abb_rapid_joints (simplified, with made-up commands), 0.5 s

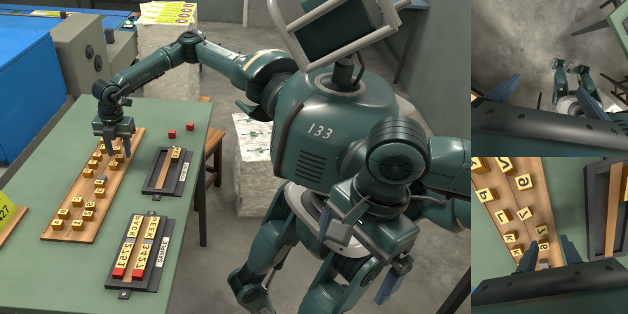R joints 90 83 -102 98 -91 79 -41, 396 -477 946, -1 0 -100, -83 56 1, 44. L joints 17 119 22 138 -42 92 -129, 223 273 1192, 0 0 -100, 0 -100 0, 110. Torso joints 444. Base. Camera 548 459 1639, -41 -67 -62, -87 50 4
T_ROB_R: MoveAbsJ [90.1,82.8,-101.9,97.7,-91.3,78.6,-41.3], v10, fine, tool0;
T_ROB_R: g_MoveTo 44.1;
T_ROB_L: MoveAbsJ [16.9,119.4,21.5,138.4,-42.1,91.7,-129.5], v10, fine, tool0;
T_ROB_L: g_MoveTo 110.0;
Set_torso [444.0];
Set_base [0.0,0.0,0.0];

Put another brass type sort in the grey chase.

T_ROB_R: MoveAbsJ [91.5,67.7,-106.3,73.3,-85.2,76.1,-51.3], v200, fine, tool0;
T_ROB_L: MoveAbsJ [17.0,119.3,21.5,138.4,-42.0,91.8,-129.5], v10, fine, tool0;
Set_base [-0.1,-0.2,0.0];
